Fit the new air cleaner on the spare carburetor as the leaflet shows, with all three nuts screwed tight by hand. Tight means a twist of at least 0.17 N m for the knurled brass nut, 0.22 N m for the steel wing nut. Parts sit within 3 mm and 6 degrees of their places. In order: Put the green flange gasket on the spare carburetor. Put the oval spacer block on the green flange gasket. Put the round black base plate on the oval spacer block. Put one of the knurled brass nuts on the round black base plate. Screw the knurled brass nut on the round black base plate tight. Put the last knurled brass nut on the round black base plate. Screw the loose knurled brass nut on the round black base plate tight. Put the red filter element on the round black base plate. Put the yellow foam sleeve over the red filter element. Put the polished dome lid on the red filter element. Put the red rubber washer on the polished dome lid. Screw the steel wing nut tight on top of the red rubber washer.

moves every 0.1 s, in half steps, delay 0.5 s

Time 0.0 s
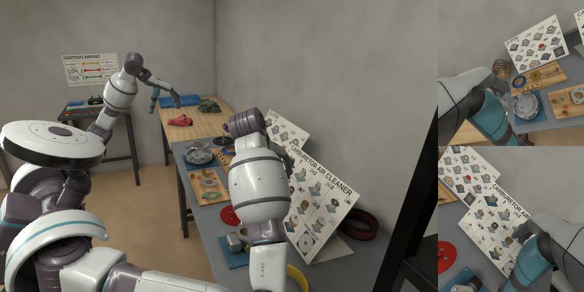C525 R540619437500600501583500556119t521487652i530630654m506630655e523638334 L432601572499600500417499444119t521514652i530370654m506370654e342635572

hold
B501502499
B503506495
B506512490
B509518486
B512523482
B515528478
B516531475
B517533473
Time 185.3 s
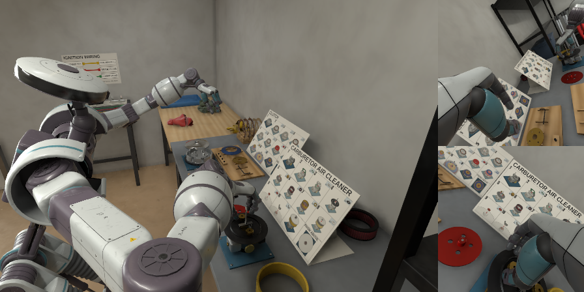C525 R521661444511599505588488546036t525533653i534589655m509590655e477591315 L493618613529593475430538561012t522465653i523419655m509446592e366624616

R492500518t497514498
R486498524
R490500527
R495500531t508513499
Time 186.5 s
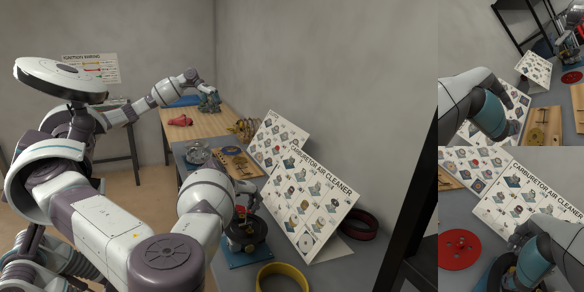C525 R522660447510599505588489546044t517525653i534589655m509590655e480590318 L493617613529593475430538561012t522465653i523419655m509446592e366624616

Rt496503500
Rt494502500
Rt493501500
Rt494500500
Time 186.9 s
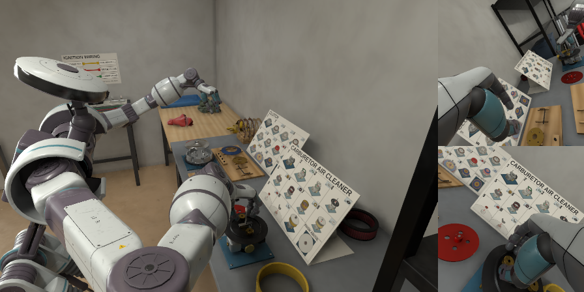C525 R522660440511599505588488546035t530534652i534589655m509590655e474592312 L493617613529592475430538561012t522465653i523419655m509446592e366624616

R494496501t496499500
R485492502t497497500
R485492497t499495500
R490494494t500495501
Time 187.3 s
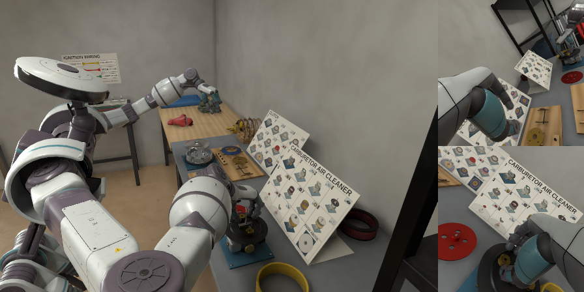C525 R523660440510599505588488545036t525533653i534589655m509590655e474592311 L493618613529593475430538561012t522465653i523419655m509446592e366624616

R502500496
R516504500t501498500
R530504508t501499500
R539504515
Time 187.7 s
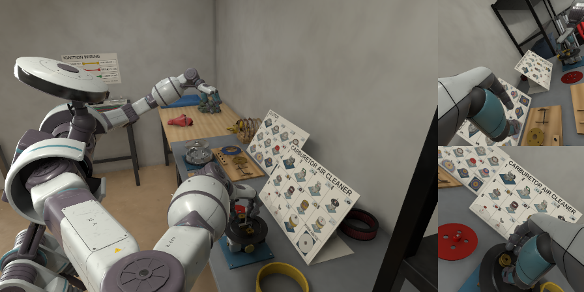C525 R521659440511599505588488545038t520531653i534589655m509590655e473592311 L493618613529593475430538561012t522465653i523419655m509446592e366624616

R521502513e516490516
R499500510
R485498513
R482500517500500500500t504504500
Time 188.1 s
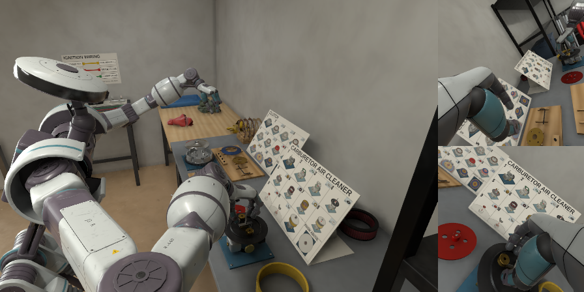C525 R524659440511599505588488545042t521527653i534589655m509590655e474592312 L493617612529593475430538561012t522465653i523419655m509446592e366624616

R486500524
R493500527t506505500
R498500529t507507499
R500500523t505509499
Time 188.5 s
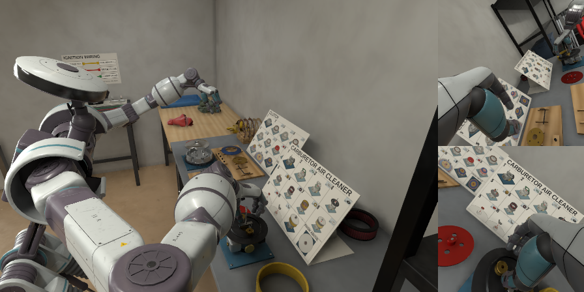C525 R525660442511599505588488546045t517524653i534589655m509590655e476591314 L493617612529593475430538561012t522465653i523419655m509446592e366624616

R486500504t503509499
R473500481t500505499
R487498457t498499500
R516498447t497496500
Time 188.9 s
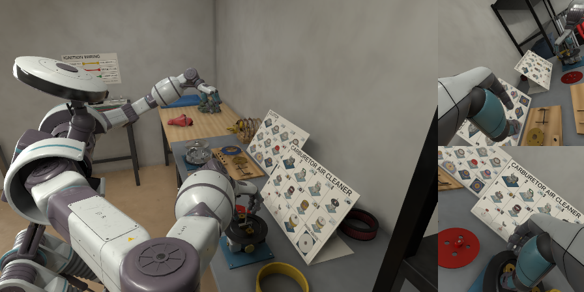C525 R523659447510599505588489546047t522523654i534589655m509590655e480590318 L493617613529593475430538561012t522465653i523419655m509446592e366624616

R536500470e482500481
R540502502e505492509
R522502515e514494513
R500500512e508496509
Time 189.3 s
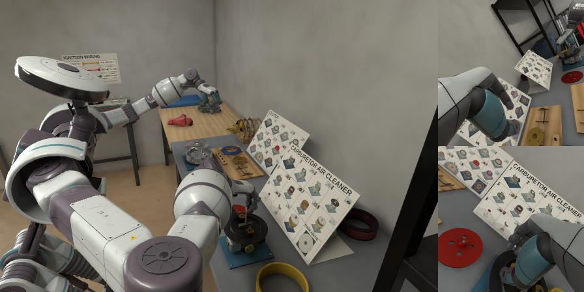C525 R520659444511599505588488545038t524531653i534589655m509590655e477592315 L493618613529592475430538561012t522465653i523419655m509446592e366624616

R485500513
R481500518t503504501
R486500524t505505501
R493500527t506506500
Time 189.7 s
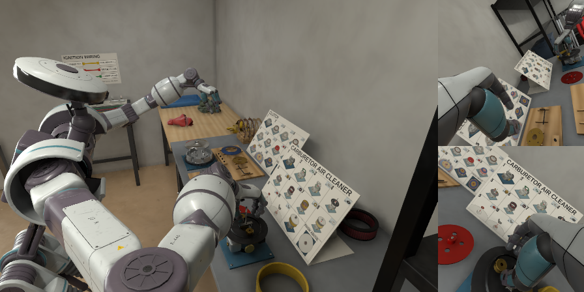C525 R527660441510599505588489546046t520524653i534589655m509590655e475591313 L493618613529593475430538561012t522465653i523419655m509446592e366624616

R498502529
R500502523t506509499
R486500504t503509499
R473498481
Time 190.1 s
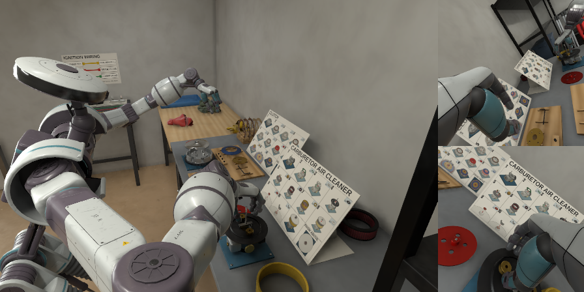C525 R524659444510599505588488546047t517522654i534589655m509590655e478591316 L493617612529593475430538561012t522465653i523419655m509446592e366624616

R488498459t498499500
R513500446t497497500e458508455
R516502463t497496500e471504470
Re490500490
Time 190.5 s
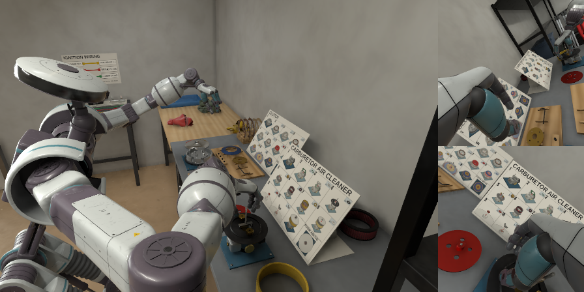C525 R522660448510599505588489546040t524529653i534590655m509590655e481590319 L493618613529593475430538560012t522465653i523419655m509446592e366624616

R503500501
hold
R503500501
R517500506
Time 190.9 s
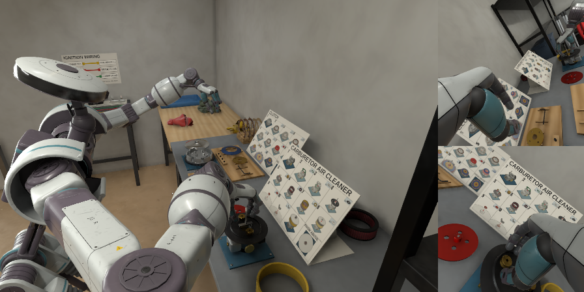C525 R522659439511599505588488545041t522528653i534590655m509590655e473592311 L493617612529592475430538561012t522465653i523419655m509446592e366624616

R530502512
R520502514
R500500512
R486498512t501503500
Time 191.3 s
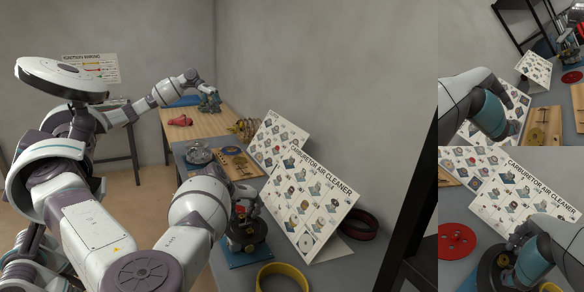C525 R523659440510599505588488546042t522527653i534590655m509590655e473592311 L493618613529592475430538561012t522465653i523419655m509446592e366624616

R483500519t503504500
R486500524t504504500
R493500527t506506500
R500500528
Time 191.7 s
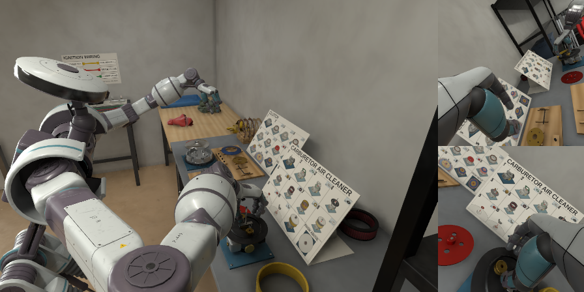C525 R526660442510599505588489546045t519524653i534590655m509590655e476591314 L493618613529593475430538561012t522465653i523419655m509446592e366624616

R501500522t505509500e520490518
R486500504t503509499e503494501
R471500482t501507499e483504480
R487498457t498500500e464510461
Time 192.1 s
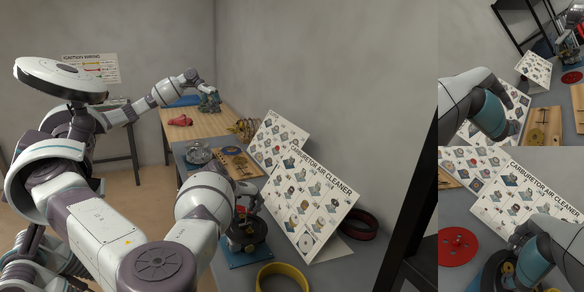C525 R523660446510599505588489546047t519522653i534589655m509590655e479591317 L493617612529593475430538561012t522465653i523419655m509446592e366624616

R516498447t497497500e458510455
R536500470t497496500e479504480
R539502500e504496507
R522502515
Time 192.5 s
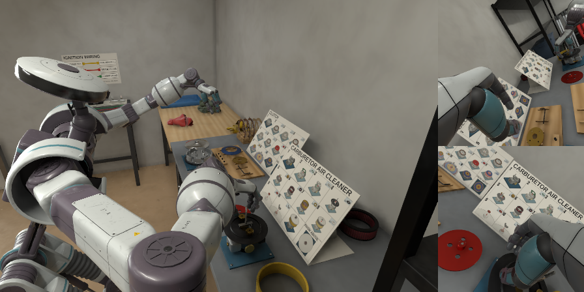C525 R520660447510599505588489545038t525531653i534590655m509590655e479591317 L493618613529593475430538561012t522465653i523419655m509446592e366624616

R501502513
R485498513
R481500518t504504500
R486500524t506504501
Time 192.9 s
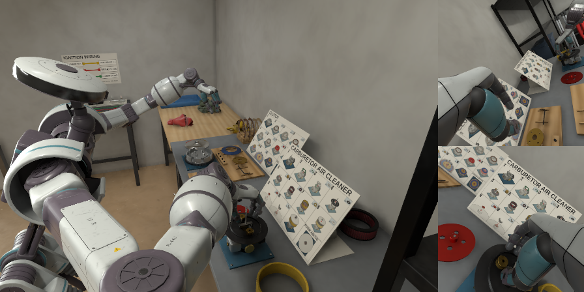C525 R526659440510599506588488546042t521527653i534590655m509590655e475591313 L493617612529593475430538561012t522465653i523419655m509446592e366624616

R493500527t507505501
R498500529t507507500
R500502523t506509499
R484500505t503509499
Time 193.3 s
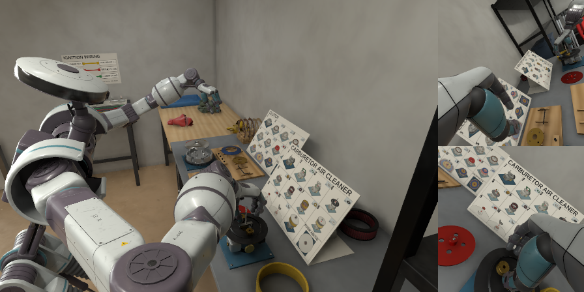C525 R524659443510599505588488546045t517524653i534590655m509590655e477591315 L493617612529593475430538561012t522465653i523419655m509446592e366624616

R471500482
R488498459t497499500
R516500447t497497500
R536500470t497496500e481500479
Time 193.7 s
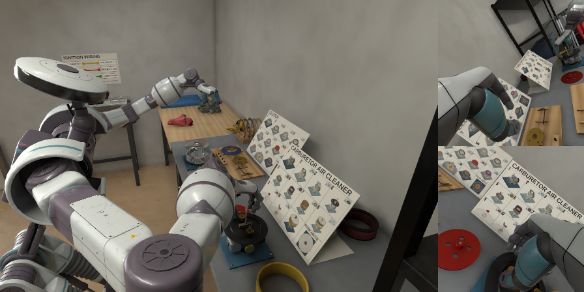C525 R523660448510599505588489546043t524526654i534590655m509590655e481590319 L493618613529593475430538561012t522465653i523419655m509446592e366624616

R541502499e507492508
R522500515e512492514
R498502513
R485500513
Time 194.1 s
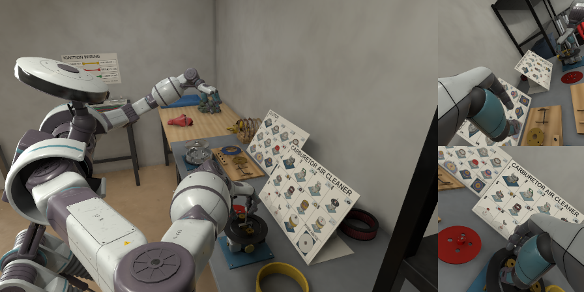C525 R522659441511599505588488546040t523529653i534590655m509590655e475592312 L493617613529592475430538561012t522465653i523419655m509446592e366624616

R482500517t504504500
R486500524t504505500
R494500529t505506500
R498500529t506507500
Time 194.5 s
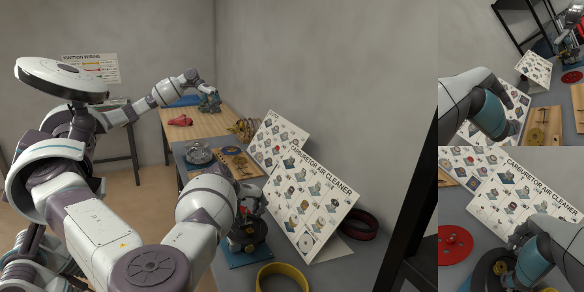C525 R526660442510599505588489546046t518524653i534590655m509590655e476591313 L493618613528593475430538561012t522465653i523419655m509446592e366624616

R500500523t505509499
R486500504t503509499
R473500481t501506499
R488498459t498499500e465506460
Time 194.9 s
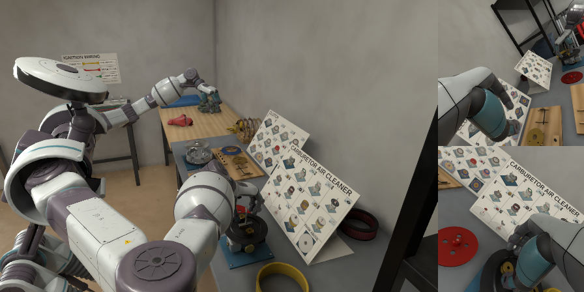C525 R523660446510599505588489546048t519522654i534590655m509590655e479591317 L493617612529593475430538561012t522465653i523419655m509446592e366624616

R517498449t497497500e459506457
R534500471t497496500e481502479
R539502500e504496507
R521502513
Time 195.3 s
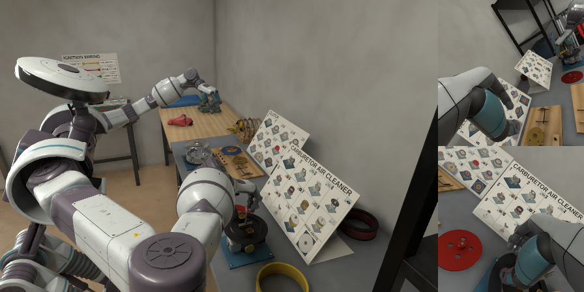C525 R521660447510599505588489546039t524531653i534590655m509590655e479591317 L493618613529593475430538561012t522465653i523419655m509446592e366624616

R500500512
R485498513t502503500
R482500517
R486500524t505504500
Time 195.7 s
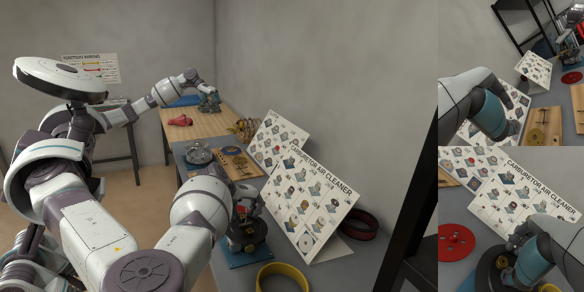C525 R526659441510599506588488546042t521527653i534590655m509590655e475591313 L493617612529593475430538561012t522465653i523419655m509446592e366624616

R494500529t506505500
R498500529t506507500
R500500523t505509500
R484500505t502509500
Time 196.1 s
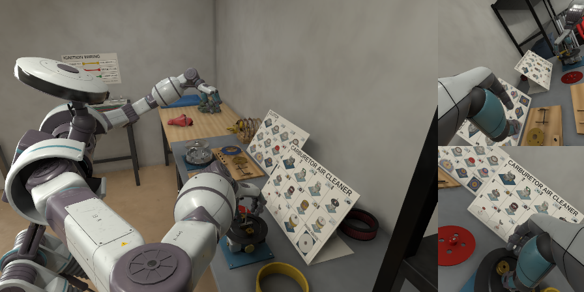C525 R524659443510599505588488546046t518524653i534590655m509590655e477591315 L493617612529593475430538561012t522465653i523419655m509446592e366624616

R471500482t501506499
R488500459t498499500e465508460
R516500447t497497500e459508457
R536500470t497496500e479502480
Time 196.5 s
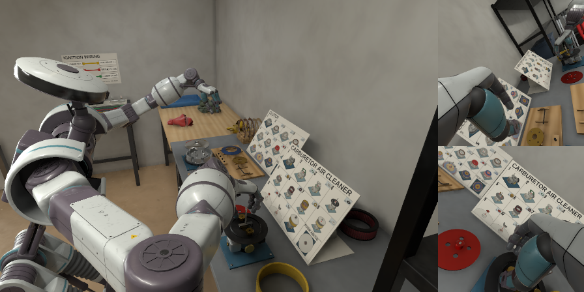C525 R523659448510599505588489546044t524526654i534590655m509590655e481590319 L493618613529593475430538561012t522465653i523419655m509446592e366624616

R541502499e504496507
R522502515
R498500513
R485498513
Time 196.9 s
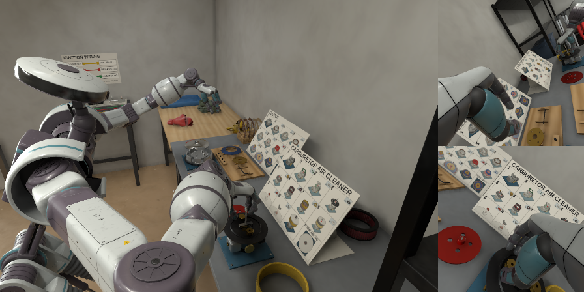C525 R522659441511599505588488545040t523529653i534590655m509590655e475592312 L493617613529592475430538561012t522465653i523419655m509446592e366624616

R482500517t504504500
R486500524t505504500
R494500529t506505500
R498500529t507507500
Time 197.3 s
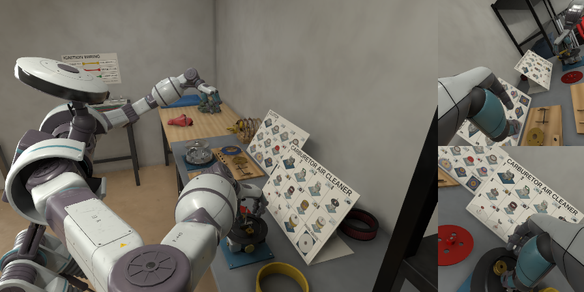C525 R526660442510599505588489546045t518524653i534590655m509590655e476591313 L493618613529593475430538561012t522465653i523419655m509446592e366624616

R500500523t505509500
R484500505t503509499
R471500482t500506499
R487498457t498499500e465506460
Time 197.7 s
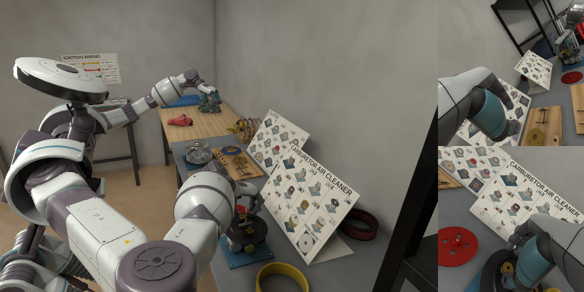C525 R523660446510599505588489546048t519521654i534590655m509590655e479591317 L493617612529593475430538561012t522465653i523419655m509446592e366624616

R513498446t497496500e457506453
R518500464e471506470
R509502488e490504490
Rt499499500e499500498
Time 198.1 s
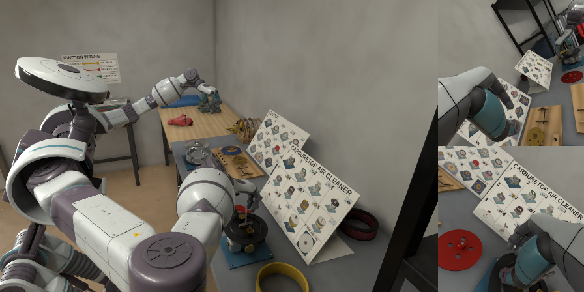C525 R520660447510599505588489546038t525531653i534590655m509590655e479591317 L493618613529593475430538561012t522465653i523419655m509446592e366624616

hold
R503500501
R517502506
R530502512
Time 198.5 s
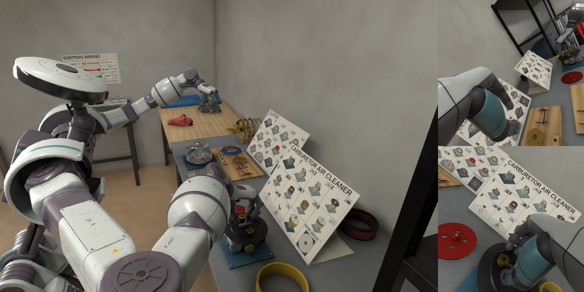C525 R522660439510599506588488546042t522527653i534590655m509590655e473592311 L493617612529593475430538561012t522465653i523419655m509446592e366624616

R520502514
R500500512
R486498512
R482498517t503504500
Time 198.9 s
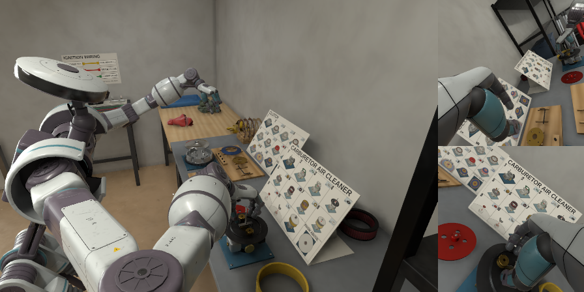C525 R524660440511599505588488545043t521527653i534590655m509590655e474592312 L493617613529592475430538561012t522465653i523419655m509446592e366624616

R486500524t505504500
R493500527t506505500e522490522
R500500528t507507500e520490523
R501500522t505509499e516494516
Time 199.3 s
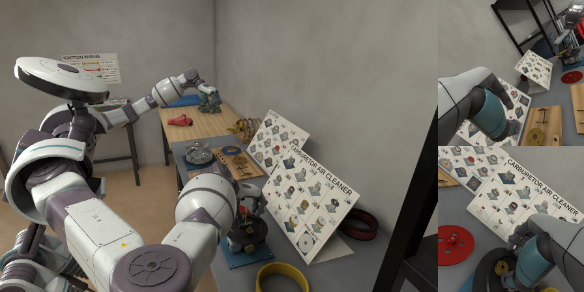C525 R525660442510599505588489546045t518524653i534590655m509590655e476591314 L493617612529593475430538561012t522465653i523419655m509446592e366624616

R486500504t502509499e501500502
R471498482t500506499e482502481
R487498457t498499500e464510461
R516498447t497496500e458512455
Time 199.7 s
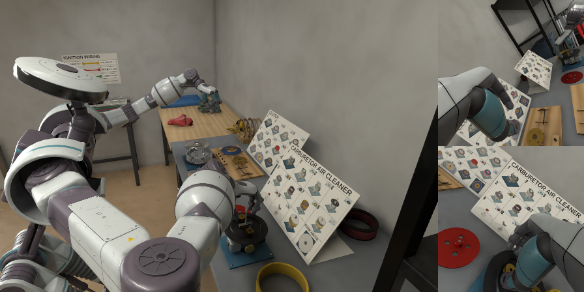C525 R523660447510599505588489546047t522522654i534590655m509590655e480590318 L493617613529593475430538561012t522465653i523419655m509446592e366624616

R536502470e479506480
R540502502e507498508
R522502515e514496513
R498500513e508496509
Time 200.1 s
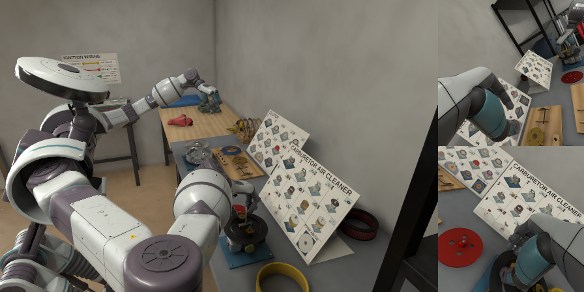C525 R520659444511599505588488545038t524531653i534590655m509590655e477591315 L493617613529592475430538561012t522465653i523419655m509446592e366624616

R485500513t502503500
R482500517t504504501
R488500523t505505501
R493500527t506506500
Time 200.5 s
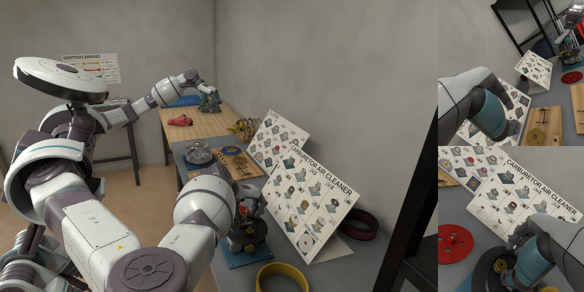C525 R527660441510599505588489546045t520524653i534590655m509590655e476591313 L493618613529593475430538561012t522465653i523419655m509446592e366624616

R498500529t506508500
R500500523t505510499
R484500505
R471500482t501507499
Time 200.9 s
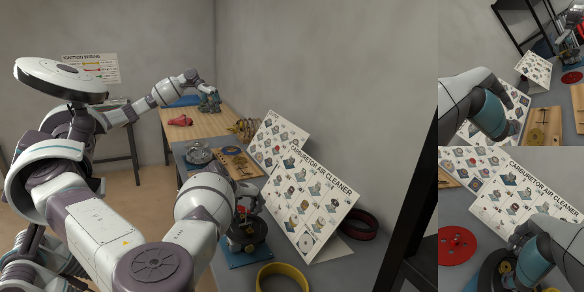C525 R524660444510599505588488546047t518522654i534590655m509590655e478591316 L493617612529593475430538561012t522465653i523419655m509446592e366624616

R488500459t498500500
R517500449t497497500e459508457
R536500470t497496500e481500479
R541500499e504494507
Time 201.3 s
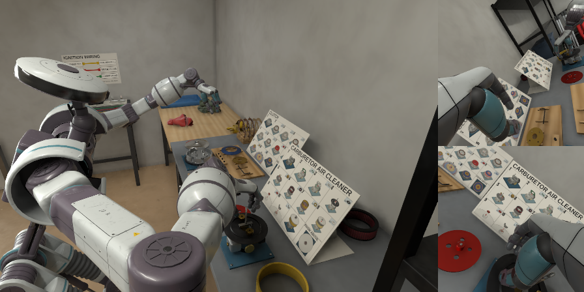C525 R522660448510599505588489546040t524529653i534590655m509590655e481590319 L493618613529593475430538560012t522465653i523419655m509446592e366624616

R521502513
R498500513
R485500513
R482500517t504503500
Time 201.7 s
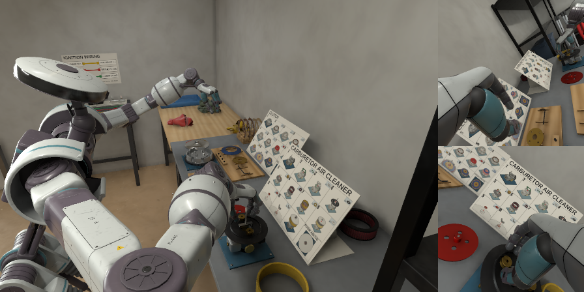C525 R524659440511599506588488545041t522528653i534590655m509590655e474592312 L493617612529592475430538561012t522465653i523419655m509446592e366624616

R486500524t506503500
R494500529t507504500
R498500529t507506500
R500500523t506509500
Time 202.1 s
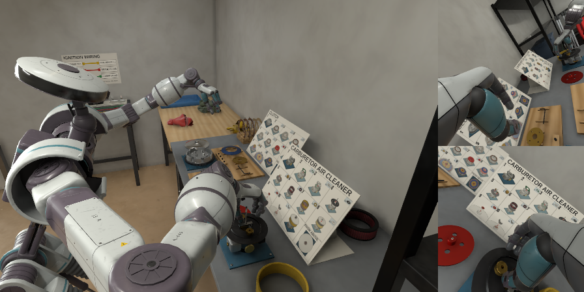C525 R525660442510599505588489546045t517524653i534590655m509590655e476591314 L493618613529593475430538561012t522465653i523419655m509446592e366624616

R484500505t503509499
R471500482t501506499
R488500459t497499500e464504461 Le500502500
R517500449t496497500e458502460
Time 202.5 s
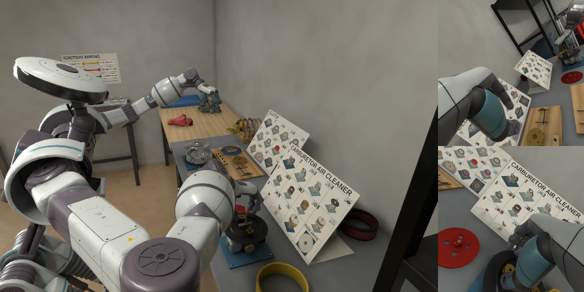C525 R523660447510599505588489546047t522522654i534590655m509590655e480590318 L493617613529593475430538561012t522465653i523419655m509446592e366624616

R536498470t497496500
R539500500
R521502513
R500502512
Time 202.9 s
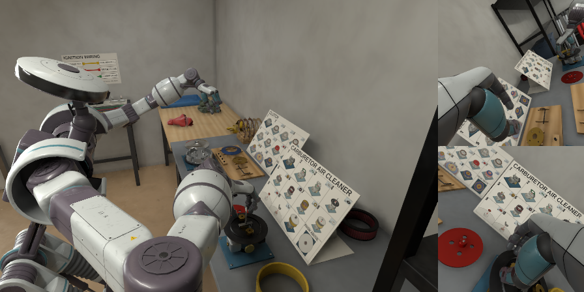C525 R520660444511599505588488545039t525531653i534590655m509590655e477591315 L493618613529592475430538561012t522465653i523419655m509446592e366624616

R485500513t501503500
R482500517t503504500
R486500524
R494500529t506505500
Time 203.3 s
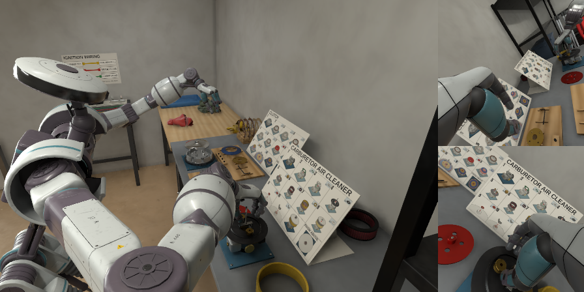C525 R527660441510599505588489546045t520524653i534590655m509590655e476591313 L493618613529593475430538561012t522465653i523419655m509446592e366624616

R498500529t506507500
R500500523t506509500
R484500505t503510500
R471500482
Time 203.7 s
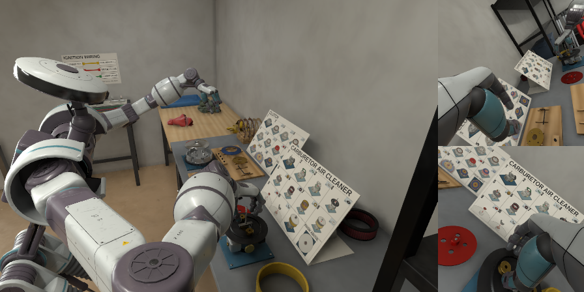C525 R524660444510599505588488546047t517523653i534590655m509590655e478591316 L493617612529593475430538561012t522465653i523419655m509446592e366624616

R488500459t498500500
R517500449t497496500e459508457
R536500470e481500479
R541500499e504494507
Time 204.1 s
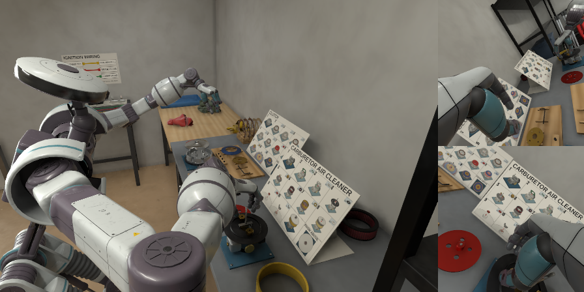C525 R522660448510599505588489546040t524529653i534590655m509590655e481590319 L493618613529593475430538560012t522465653i523419655m509446592e366624616

R521502513e512494514
R498502513
R485500513
R483500519
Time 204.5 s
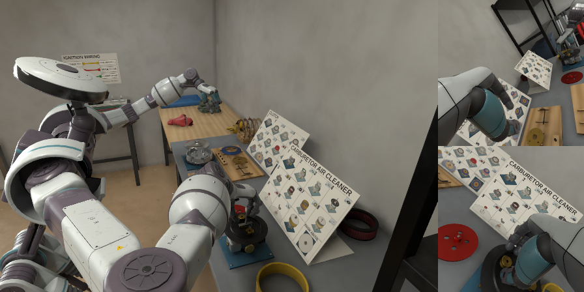C525 R524659440511599506588488545041t522528654i534590655m509590655e474592312 L493617612529592475430538561012t522465653i523419655m509446592e366624616

R486500524t505504499
R493500527t506505499
R498500529t506507499
R500500523t505509499
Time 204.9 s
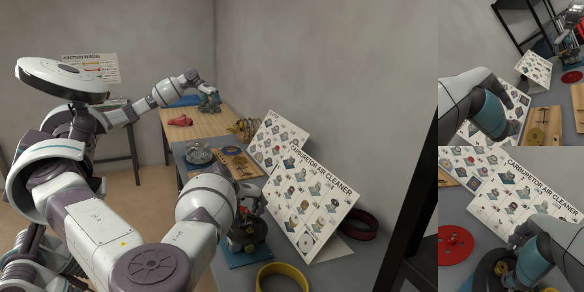C525 R525660442510599505588489546045t518524654i534590655m509590655e476591314 L493617613529593475430538561012t522465653i523419655m509446592e366624616

R484500505t503509499
R471500482t501507499
R488498459t498499500
R513498446t497497501e458508455
